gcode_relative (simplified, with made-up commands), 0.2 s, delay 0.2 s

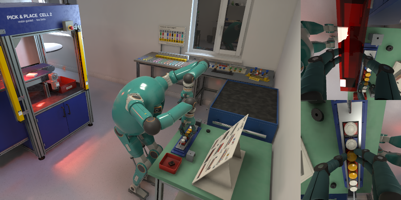R 440 -155 65, 1 1 -100, -100 -2 -1, 15, tips 0 -16 145, 12 15 146, -12 17 146. L 343 48 134, 1 0 -100, 100 1 1, 40, tips 0 29 145, 12 -28 146, -12 -28 146. Base. Camera 773 -1204 874, -45 77 -46, 86 51 1

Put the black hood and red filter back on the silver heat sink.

T1 G91 G1 X0.7 Y-0.3 Z-5.6 A0.0 B0.0 C0.0 S0.0
T2 G91 G1 X0.0 Y0.0 Z0.0 A0.0 B0.0 C0.0 S25.2
